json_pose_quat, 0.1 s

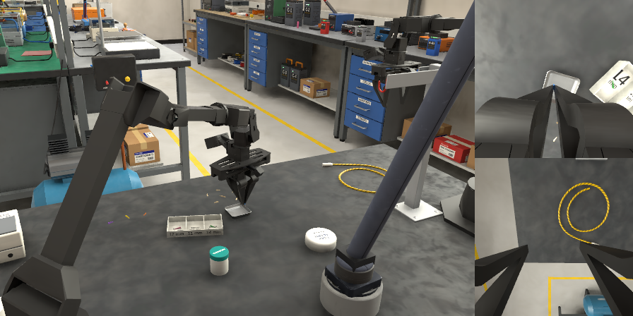R 394 -469 198, -4 1 -100, -1 100 1, 66. L 343 29 38, 0 -1 -100, -24 97 -1, 2. Camera -417 434 513, 82 -42 -40, -46 -89 1
{"right": {"position": [0.394, -0.469, 0.198], "rotation": [0.020, 0.007, -1.000, -0.003], "gripper": 0.066}, "left": {"position": [0.343, 0.029, 0.038], "rotation": [0.001, 0.121, -0.993, 0.005], "gripper": 0.002}}

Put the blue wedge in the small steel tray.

{"left": {"position": [0.344, 0.029, 0.037], "rotation": [0.001, 0.124, -0.992, 0.005]}}
